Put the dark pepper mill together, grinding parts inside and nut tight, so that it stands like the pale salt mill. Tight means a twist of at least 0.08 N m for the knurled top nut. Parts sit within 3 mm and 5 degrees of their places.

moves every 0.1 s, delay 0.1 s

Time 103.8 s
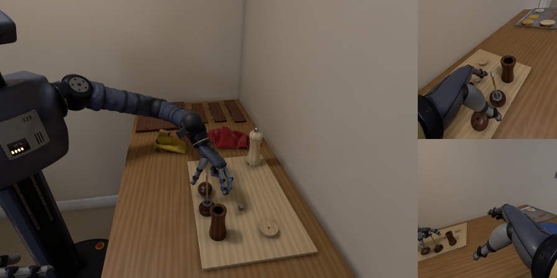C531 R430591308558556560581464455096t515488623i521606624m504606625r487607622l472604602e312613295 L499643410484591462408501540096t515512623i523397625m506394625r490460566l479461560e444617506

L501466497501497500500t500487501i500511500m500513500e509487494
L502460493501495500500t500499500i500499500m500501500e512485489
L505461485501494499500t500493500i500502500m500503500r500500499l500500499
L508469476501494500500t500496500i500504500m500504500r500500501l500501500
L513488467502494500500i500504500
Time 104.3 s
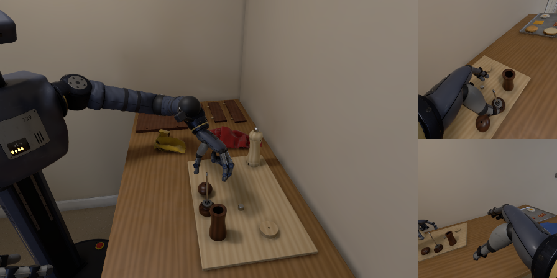C531 R430591308558556560581464455096t515488623i521606624m504606625r487607622l472604602e312613295 L501624405488592462405501532075t515497624i524407626m506407625r490460565l479461559e451610497

L515507461502495500500i500499500m500501500r500500501
L513520463501496499500t500494500i500502500m500502500r500500499l500499499
L509525470501496499500t500499500r499500500l500499500
L504525481t500497500i500502500m500503500l500499500
L501521489t500503500i500501500m500501500r500500501
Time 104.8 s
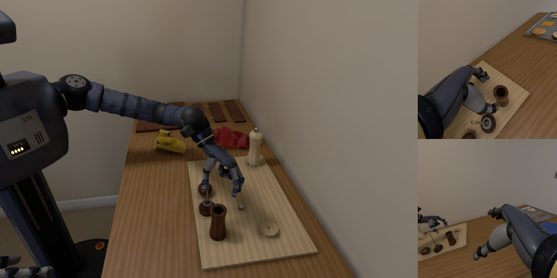C531 R430592308558556560581464455096t515488623i521606624m504606625r487607622l472604602e312613295 L507630387490593464403499524066t515492625i524411626m506411625r490460566l478461559e454614479

L499512495l501500500
L499504499m500499500
hold
hold
hold
L499509497
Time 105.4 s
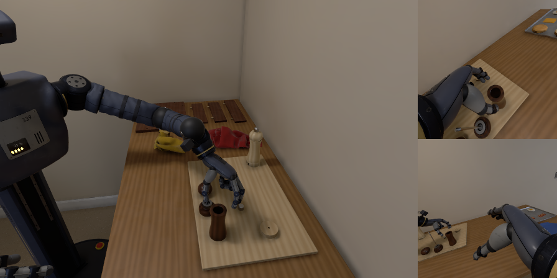C531 R430591308558556560581464455096t515488623i521606624m504606625r487607622l472604602e312613295 L507634385491593464403500524068t515495625i524412626m506412625r490460566l479461560e454615478

L498518493
L498521492
L498517493
L499510496
hold
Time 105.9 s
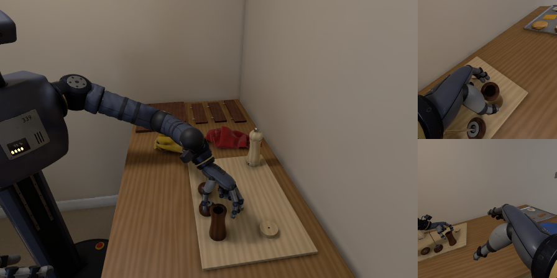C531 R430592308558556560581464455096t515488623i521606624m504606625r487607622l472604602e312613295 L506643382491593464403500524068t515495625i524412626m506412625r490460566l479461560e452619476

hold
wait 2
Lt500496500i500504500m500505500
hold
Lt500496500i500504500m500505500
Lt500496500i500505500m500505500
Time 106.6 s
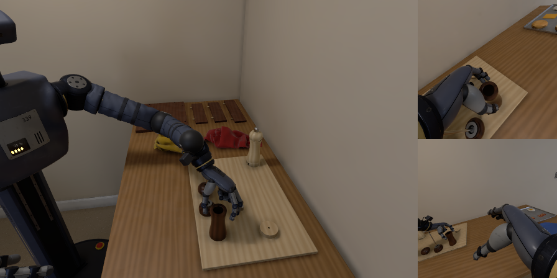C531 R430591308558556560581464455096t515488623i521606624m504606625r487607622l472604602e312613295 L506643382491593464403500524061t515492625i524415626m506416625r490460566l479461560e452619476

Lt500496500m500505500
Lt500496500i500505500m500505500
Lt500496500i500505500m500505500
Lt500496500i500505500m500505500
Lt500496500i500505500m500505500
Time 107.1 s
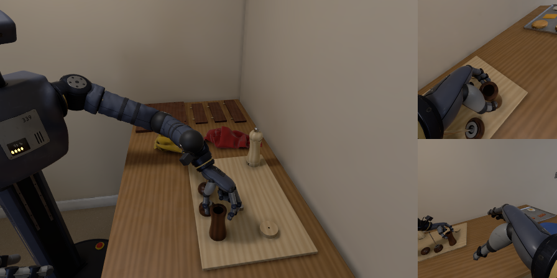C531 R430591308558556560581464455096t515488623i521606624m504606625r487607622l472604602e312613295 L506643382491593464403500524050t515487625i524421626m506422625r490460566l479461560e452619476

Lt500496500i500505500m500505500
Lt500496500i500505500m500505500
Lt500501500i500506500m501500500
Lt500497500i500501500m500501500
Lt500490499i500503499m500503499r500500498l500500499
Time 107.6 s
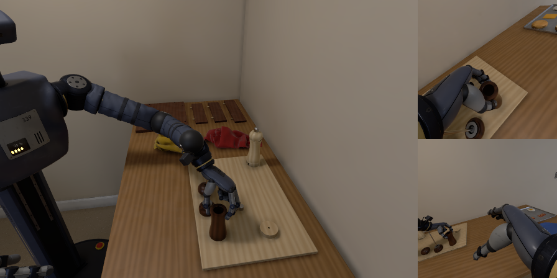C531 R430591308558556560581464455096t515488623i521606624m504606625r487607622l472604602e312613295 L506643382491593464403500524042t515485625i524429626m506428625r490460566l479461560e452619476

Lt501484497i499505498m500506498r500500497l500500497
Lt501486498
L500494501t501486498i499508499m500507498r500500497l501500497
L499483501500499500500r500500497
L499471502500498500500r500500497l501499498e506487500
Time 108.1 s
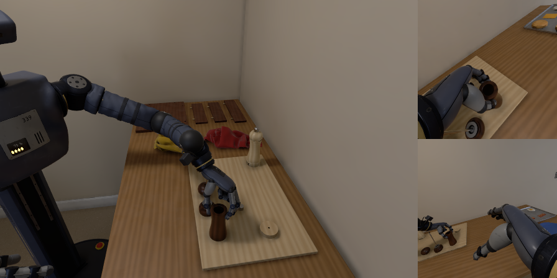C531 R430591308558556560581464455096t515488623i521606624m504606625r487607622l472604602e312613295 L506642382491593464403500524040t515482624i524428625m506428625r490460563l479461557e452619476

L498463503500496500500t501485497m500507498r500500497l500500498e508482499
L498458505500493500500t501484497i499508498m500508498r500500497l500500498
L497454507500490500500l500500498
L496452510500488500500r500499498l500499498
L495452513500486500500r500499498
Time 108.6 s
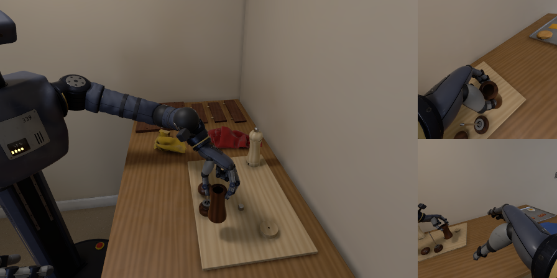C531 R430591308558556560581464455096t515488623i521606624m504606625r487607622l472604602e312613295 L505622384495593463401500514039t515483624i524428625m506429625r490460559l479460553e456610475

L492455517500485500500
L490458523501484500500r499499499l500499499
L489466530501484501500
L487476536500485501500e501488517
L487490534500488500500t502484497r500498499
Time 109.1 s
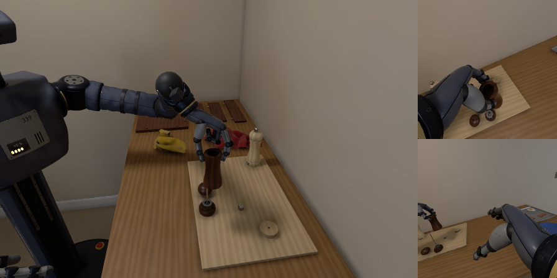C531 R430592308558555560581464455096t515488623i521606624m504606625r487607622l472604602e312613295 L501598397506593463402500482039t515483624i524428625m506429625r490459557l478458551e459599477

L491503525501492500500
L496508513501496501500e498500514
L499506504
hold
hold
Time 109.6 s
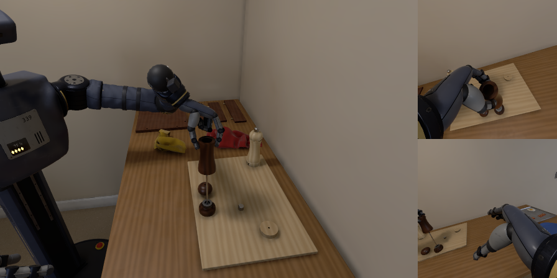C531 R430591308558556560581464455096t515488623i521606624m504606625r487607622l472604602e312613295 L498599406510593464404500472039t516483624i524428625m506429625r490457556l478458551e458599483

hold
hold
L499510500
L499521500
L500530500501500500500
L500535500
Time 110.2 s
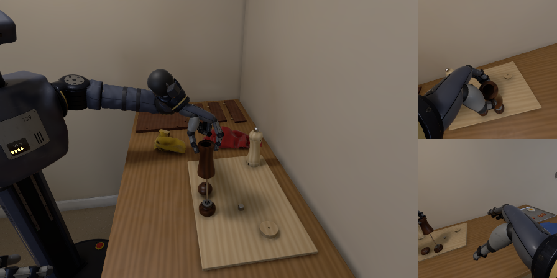C531 R430591308558556560581464455096t515488623i521606624m504606625r487607622l472604602e312613295 L497605406510593465404500472039t516483624i524428625m506429625r490457556l478458551e457603485

L499538500
L500537500501500499500e494513510
L500537500
L499535500
L499529500
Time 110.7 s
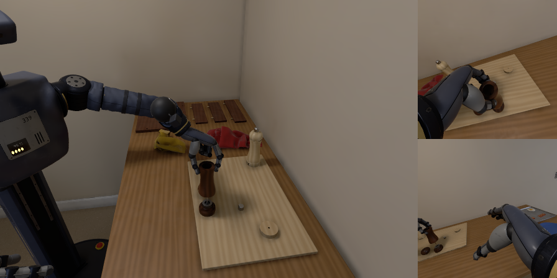C531 R430591308558556560581464455096t515488623i521606624m504606625r487607622l472604602e312613295 L497625406511593466404501472039t516483624i524428625m506429625r490457556l478458551e453612489

L500522500
L500512500
hold
hold
hold
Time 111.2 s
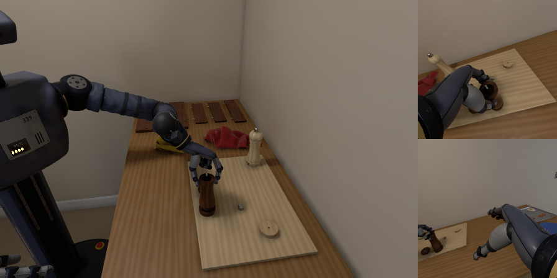C531 R430591308558556560581464455096t515488623i521606624m504606625r487607622l472604602e312613295 L497633406511593466404501472039t516483624i524428625m506429625r490457556l478458551e452614491

hold
L500504501501500500500
L500509501
L500513500
L500512500
L500507500
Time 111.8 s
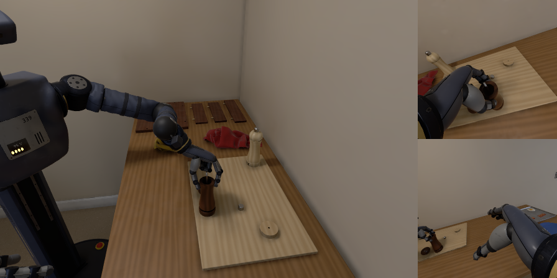C531 R430591308558556560581464455096t515488623i521606624m504606625r487607622l472604602e312613295 L497638406511594467404501472039t516483624i524428625m506429625r490457556l478458551e451616491

L500502500
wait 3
Lt500492499i499504499m500504499
Lt499500500i500500501m500501500
Lt500502500i500499500m500498500
Lt500503500i500497500m500497500
Lt500503500i500496500m500496500
Lt500507500i500491500m500491500r500501502l500501501
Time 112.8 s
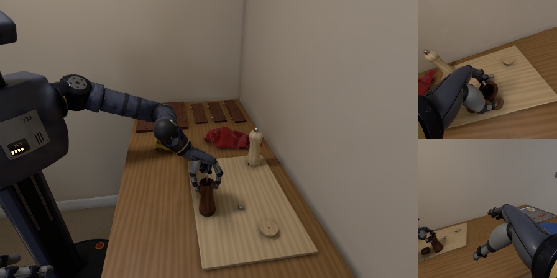C531 R430591308558556560581464455096t515488623i521606624m504606625r487607622l472604602e312613295 L497638406511594467404501472045t516486624i524426626m506426625r490457556l478458551e451616491

Lt500513500i500484500m500484500r500502504l500502504
Lt500510500m500486500r500501503l500501503
Lr500501506l501501505
hold
L499495503r500501505l501501504
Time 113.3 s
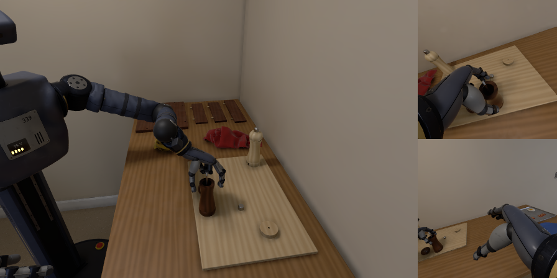C531 R430591308558556560581464455096t515488623i521606624m504606625r487607622l472604602e312613295 L497638406511594467404501472073t516497625i524410626m507410625r490459562l479460556e451616491

L498486507r500500502l500500502
L496483516500498500500r500500502l500500502
L494489527500495500500
L493501535500494500500e491493530
L493516538500493501500
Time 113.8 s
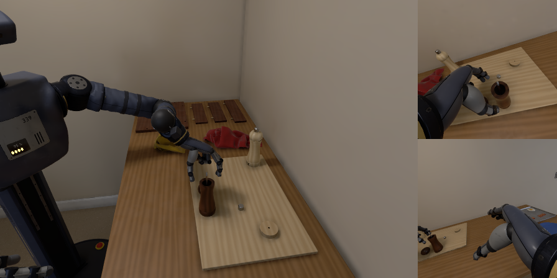C531 R430591308558555560581464455096t515488623i521606624m504606625r487607622l472604602e312613295 L495633415513594467405501468074t516498624i524409626m507409625r490460566l479461560e450614496

L494526536500492501500
L496530531500493501500
L498528521501495501500
L500524509501497501500
L501517501500498500500
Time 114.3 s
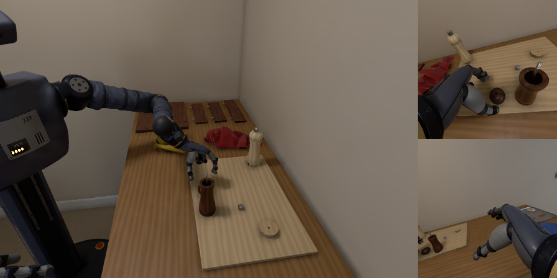C531 R430591308558556560581464455096t515488623i521606624m504606625r487607622l472604602e312613295 L493648430515594469410500457074t516498624i524409626m507409625r490460566l479461560e442615511

hold
hold
hold
L500500500
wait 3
L501507498
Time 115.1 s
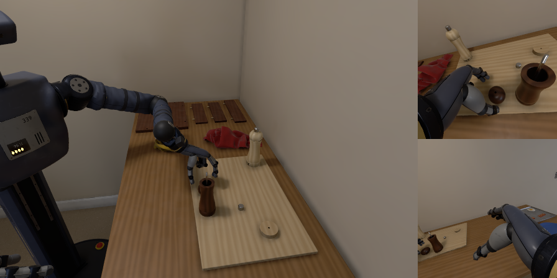C531 R430591308558556560581464455096t515488623i521606624m504606625r487607622l472604602e312613295 L494650430515594469410500456074t516498624i524409626m507409625r490460566l479461560e441616511

L502513496
L503516495
L503515495
L502514496
L501512497
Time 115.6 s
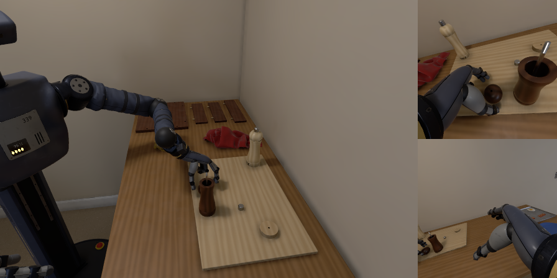C531 R430591308558556560581464455096t515488623i521606624m504606625r487607622l472604602e312613295 L495657428515594469410500456074t516498624i524409626m507409625r490460566l479461560e441619509

L501507498
hold
L500500500
Le501496501
hold
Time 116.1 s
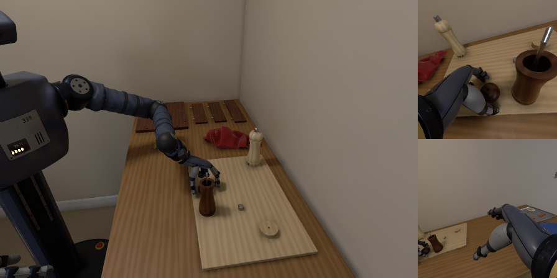C531 R430591308558556560581464455096t515488623i521606624m504606625r487607622l472604602e312613295 L495659427515594469410500456074t516498624i524409626m507409625r490460566l479461560e441620508

hold
hold
Lt499495500i500504500m500505500
hold
Li500504500m500505500
Lt500496500i500504500m500505500
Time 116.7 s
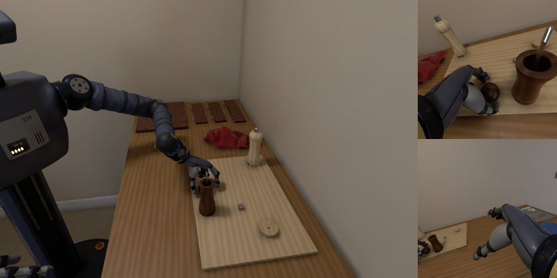C531 R430591308558556560581464455096t515488623i521606624m504606625r487607622l472604602e312613295 L495659427515594469410500456067t515494624i524412626m506413625r490460566l479461560e441619508

Lt500496500i500504500m500505500
Lt500496500i500504500m500505500
Lt500496500i500504500m500505500
Lt500496500i500505500m500505500
Lt500496500i500505500m500505500
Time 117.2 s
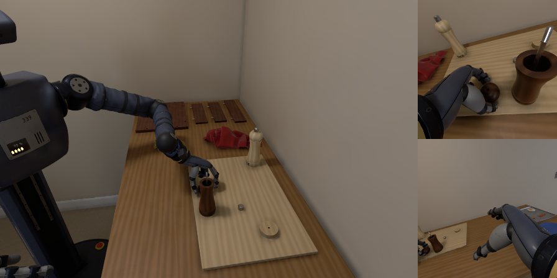C531 R430591308558556560581464455096t515488623i521606624m504606625r487607622l472604602e312613295 L495659427515594469410500456055t515489624i524418626m506420625r490460566l479461560e441619508

Lt500496500i500505500m500505500
Lt500501500i500506500m500500499
Li500506500
Lt500495499i500501499m500503499
Lt501489499i499502499m500505499r500500498l500500498
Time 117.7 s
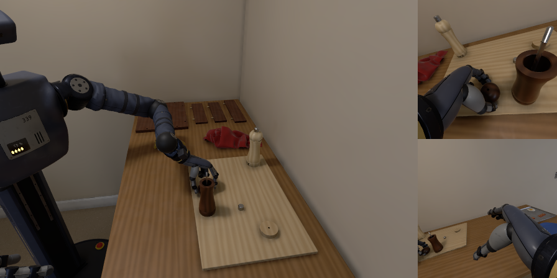C531 R430591308558556560581464455096t515488623i521606624m504606625r487607622l472604602e312613295 L495659427515594469410500456051t515489625i524425626m506423625r490460566l479461560e441619508

Lt501485498i499503499m500507499r500500497l501500497
Lt501487499i499505499
L500494500i499506499m500507499r500500497l501499497
L500483500r500500497
L499471501500501500500l500500498
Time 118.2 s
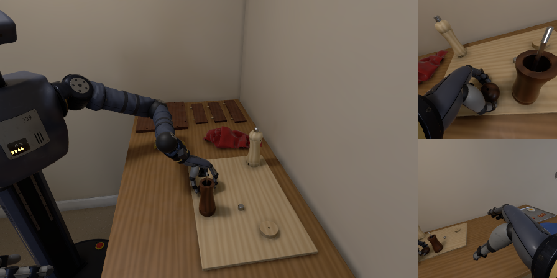C531 R430591308558556560581464455096t515488623i521606624m504606625r487607622l472604602e312613295 L495659427515594469410500456048t515487624i524424625m506424625r490460563l479460556e441619508

L497462502r500500497l500500498
L495457503500503500500
L494453502500504500500i500505500r500499497l500499498
L495452498500505500500e509482497
L497453490500505500500e513484489
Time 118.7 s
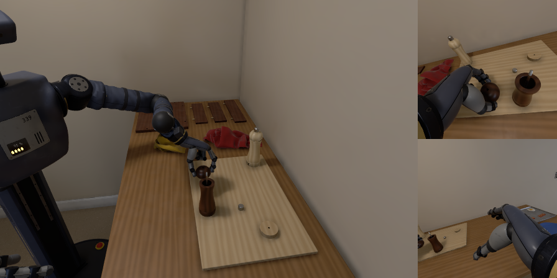C531 R430591308558556560581464455096t515488623i521606624m504606625r487607622l472604602e312613295 L493638428514594469409500459048t515487624i524424625m506424625r490459559l479460553e444613509

L500456482500505500500t500487499r499499498l500499498
L504460473500505500500
L508468466500505500500
L511478462500505500500
L510491467500504500500
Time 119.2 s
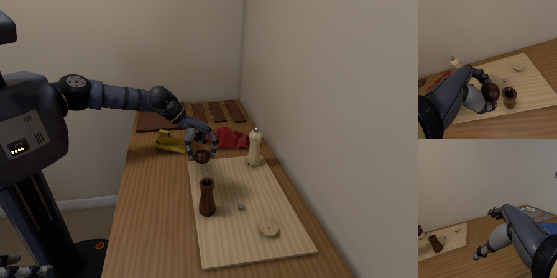C531 R430591308558556560581464455096t515488623i521606624m504606625r487607622l472604602e312613295 L494616417511594467405500468048t515487624i524424626m507424625r490458556l478458551e453606496

L507503478
L504508489500501499500
L502505496
hold
hold
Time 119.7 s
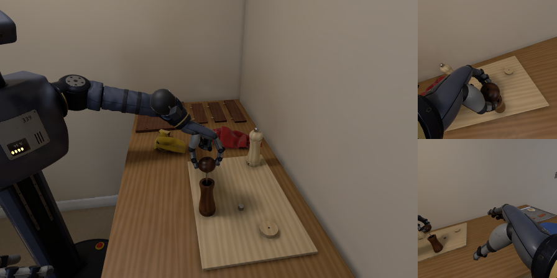C531 R430591308558556560581464455096t515488623i521606624m504606625r487607622l472604602e312613295 L498615406510594467404501472048t515487624i524424626m507424625r490458556l478458551e455607486

hold
hold
hold
L499505500
L498511500
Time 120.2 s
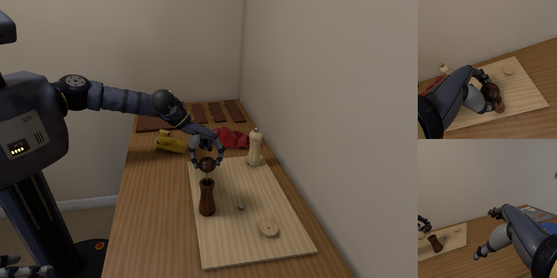C531 R430591308558556560581464455096t515488623i521606624m504606625r487607622l472604602e312613295 L498616406510594467404501472048t515487624i524424626m507424625r490458556l478458551e455607486

L499517500
L500520500
L499520500e496507506
L499516500e497504505
L500509500
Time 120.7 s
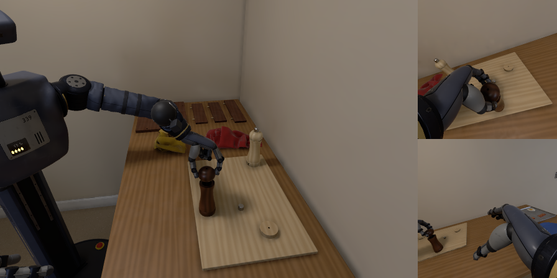C531 R430591308558556560581464455096t515488623i521606624m504606625r487607622l472604602e312613295 L497626406510594467404501472048t515487624i524424626m507424625r490458556l478458551e453611489

hold
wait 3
L500501500t500491499i499504499r500499500
L500503500501500500500t500493499i499503499m500505498
L500503500t500494500i500502500m500505499r500499501l500500501
L500502500t500495500i500501500m500503499r500500502l501501502
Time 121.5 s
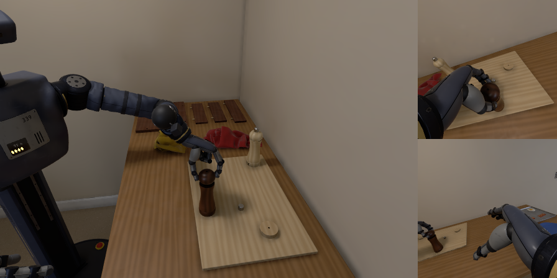C531 R430591308558556560581464455096t515488623i521606624m504606625r487607622l472604602e312613295 L497627406510594468404501472048t515487624i524424625m506424625r490458556l478458551e453611489

Lt500495500r500501503l501501503
L500501501r500501503
L499501501t500496500m500503500r500501503l500501502
Li500501500l500501502
L499500500r500500502
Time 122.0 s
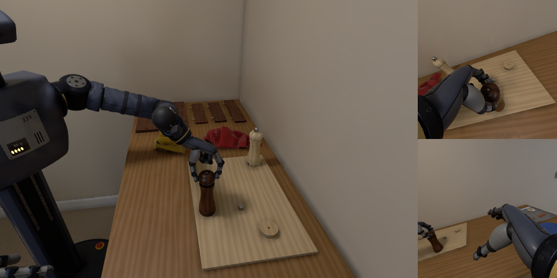C531 R430591308558556560581464455096t515488623i521606624m504606625r487607622l472604602e312613295 L497628406510594468404501472049t515488625i524424625m507424625r490459560l479460554e453612489

L499500499l501500502
L500501498r500500501
L501501499
Lt500496500r500501501
L501501501
